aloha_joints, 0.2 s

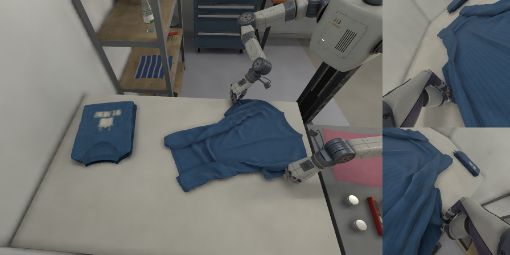R joints 69 32 -87 103 34 -81 86, 577 -100 817, 0 0 -100, 98 -18 0, 1, tips 16 36 124, 22 53 126, 6 53 126, -12 47 122, -27 49 110. L joints 50 57 -56 87 60 -52 17, 628 358 817, 0 0 -100, -98 19 0, 0, tips 15 -40 126, 22 -52 126, 6 -51 127, -13 -47 121, -27 -49 109. Torso joints 650. Base. Camera 1121 407 1641, -24 -48 -84, -88 48 -2
[0.878, 1.003, -0.986, 1.514, 1.050, -0.901, 0.288, 0.00, 0.015, -0.040, 0.126, 0.022, -0.052, 0.126, 0.006, -0.051, 0.127, -0.013, -0.047, 0.121, -0.027, -0.049, 0.109, 1.201, 0.564, -1.523, 1.791, 0.587, -1.414, 1.496, 0.01, 0.016, 0.036, 0.124, 0.022, 0.053, 0.126, 0.006, 0.053, 0.126, -0.012, 0.047, 0.122, -0.027, 0.049, 0.110, 0.650, 0.000, 0.000, 0.000]

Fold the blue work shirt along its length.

[0.892, 1.013, -0.977, 1.516, 1.069, -0.920, 0.273, 0.00, 0.021, -0.086, 0.101, 0.018, -0.025, 0.112, 0.005, -0.036, 0.119, -0.012, -0.048, 0.121, -0.028, -0.049, 0.109, 1.213, 0.583, -1.511, 1.818, 0.602, -1.429, 1.487, 0.00, 0.021, 0.076, 0.102, 0.018, 0.028, 0.114, 0.005, 0.040, 0.119, -0.012, 0.047, 0.122, -0.027, 0.049, 0.110, 0.650, 0.000, 0.000, 0.000]
